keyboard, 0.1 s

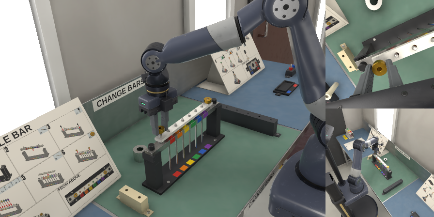R -38 514 831, -1 100 0, 73 0 69, 27. Base. Camera 712, -3 47 88, 100 6 0

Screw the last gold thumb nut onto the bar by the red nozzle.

> f3 x27
